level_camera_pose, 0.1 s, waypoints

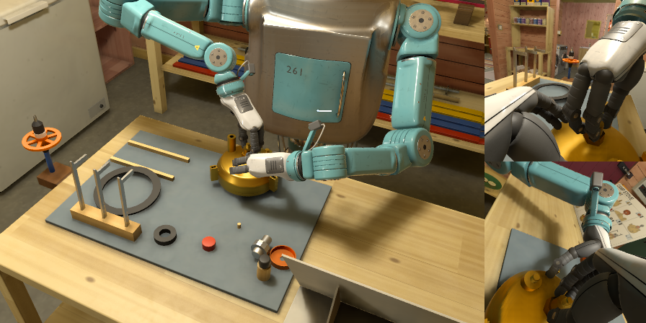R 25 685 885, 0 100 0, 53 0 -85, 18, tips 15 30 125, 21 62 125, 4 64 126. L 35 705 844, -25 66 71, 96 9 25, 66, tips 15 -6 124, 21 -87 125, 4 -88 125. Base. Camera 792, 1 64 77, 100 -1 0
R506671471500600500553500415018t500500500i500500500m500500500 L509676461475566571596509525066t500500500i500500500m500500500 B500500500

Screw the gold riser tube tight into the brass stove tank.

R506672471499600501574501432030t500491500i500511500m500508500 L509678461475566571596508526052t495497501m498507500
